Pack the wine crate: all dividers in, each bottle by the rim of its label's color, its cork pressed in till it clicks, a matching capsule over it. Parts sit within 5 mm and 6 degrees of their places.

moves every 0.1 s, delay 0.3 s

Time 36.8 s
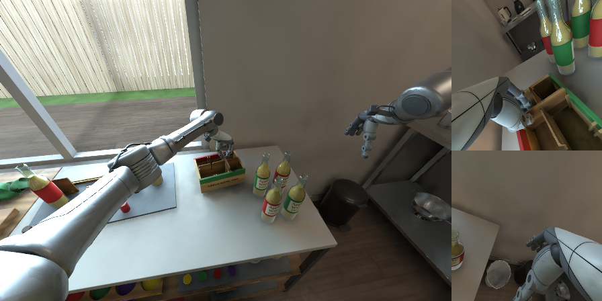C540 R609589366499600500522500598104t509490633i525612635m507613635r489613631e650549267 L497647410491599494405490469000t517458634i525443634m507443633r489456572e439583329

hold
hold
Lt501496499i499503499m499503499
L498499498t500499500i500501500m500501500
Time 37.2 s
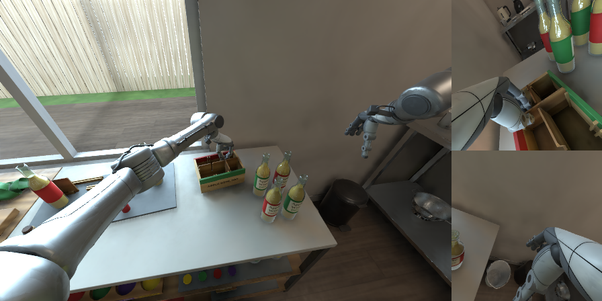C540 R609589366499600500522500598104t509490633i525612635m507613635r489613631e650549267 L497649410491599494405490469000t517458634i525443634m507443632r489456572e441584329

Lt500500499i500499500m501500500
Lt500499500m500499500
Lt500499500i500499500
Lt500500499i500499500m500499500
Lt500502499i500497500m500497500
Lt499507499i500492500m500491500
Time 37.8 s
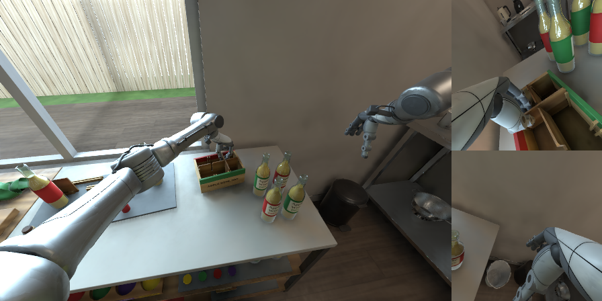C540 R609589366499600500521500598104t509490633i525612635m507613635r489613631e649549267 L497649410491599494405490469003t517461635i525441634m508442633r489456572e441584329

L499498497i500492501m500491502
Lm500494502
L499498497t500501500m500499502
hold
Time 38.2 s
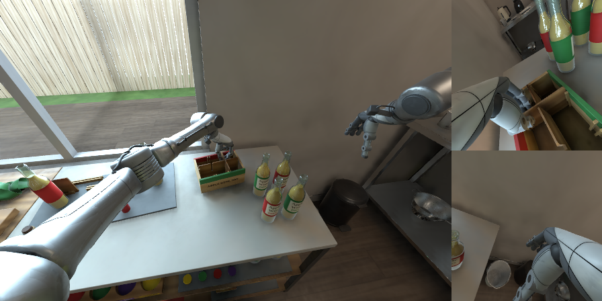C540 R609589366499600500521500598104t509490633i525612635m507613635r489613631e650549267 L497649410491599494405490469006t517462634i525439634m507439633r489456572e441585329

hold
Lm500499500
L499493498t500502500i500497500m500497500
L499483498
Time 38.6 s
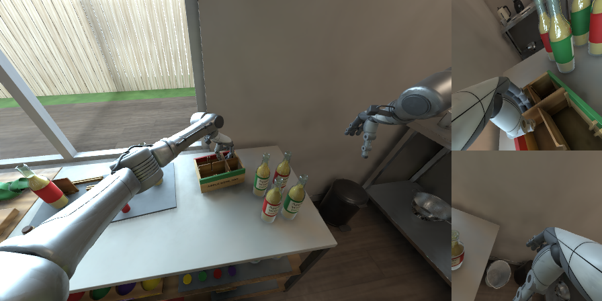C540 R609589366499600500521500598104t509490633i525612635m507613635r489613631e650549267 L497649410491599494405490469019t516467634i525432635m507432635r489456572e441585329

L498473498500499500500e493488504
L498466497500498500500e489486504
L493459497500494500500e482486504
L486452497501490500500e473486502
L473454497501487499500
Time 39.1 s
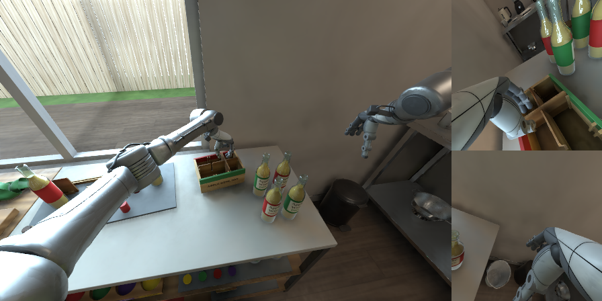C540 R609589366499600500521501598104t509490633i525612635m507613635r489613631e649549266 L497643410491599494406490469023t515469634i525430635m507430635r489456572e438583329

L459462497501486499500
L448475497500486499500
L443485496500487499500
L441493496500488500500
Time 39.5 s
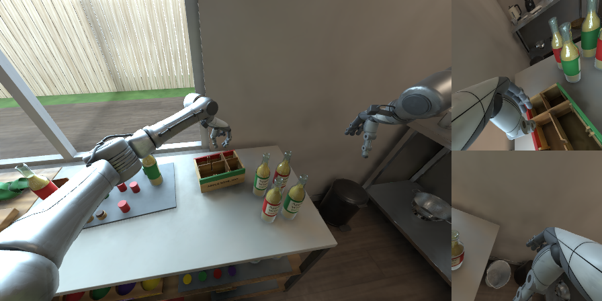C540 R609589366499600500521500598104t509490633i525612635m507613635r489613631e649549266 L493627409491599494409490459024t515469634i525429635m507430635r489456572e425578330

R499499499 L440495496500489500500
L440496496500489500500
L440496496501489500500e465498482
L440496497501489500500e467495482
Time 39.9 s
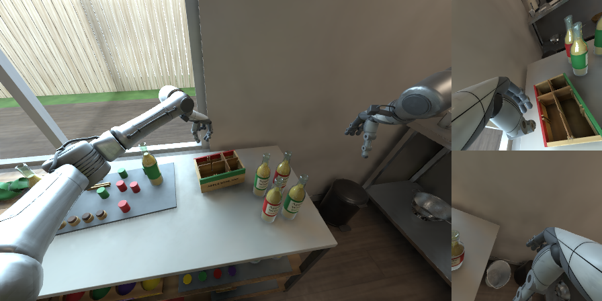C540 R609589366499600500521500598104t509490633i525612635m507613635r489613631e650549267 L470618408494600494420491441024t515469634i525429635m507430635r489456572e406578324

L440495497500489500500
L440496496500489500500
L441496496501489500500
L441496496501489500500
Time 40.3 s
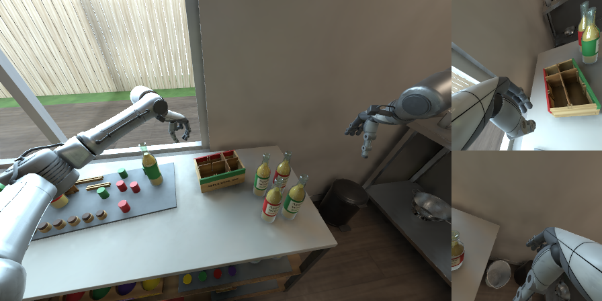C540 R610589366499600500521500598104t509490633i525612635m507613635r489613631e650549267 L446616408495600495430493429024t515469634i525429635m507430635r489456572e390577316

L441495496501489500500
L441496496501488500500
L441496496501488500500
L441495496501489500500
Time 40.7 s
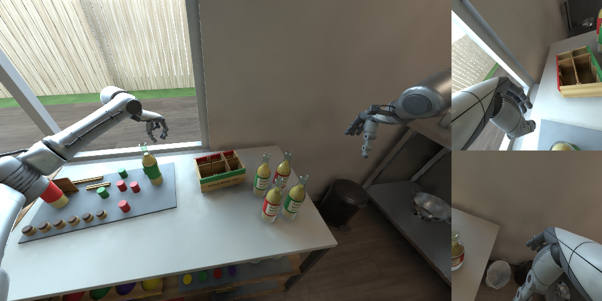C540 R610589366499600500521500598104t509490633i525612635m507613635r489613631e650549267 L425615407496600495441493420024t515469634i525429635m507430635r489456572e378576307

L441496496501489500500
L441496496501489500500
L441496496501489500500e491491493
L441495495501489500500e492490493
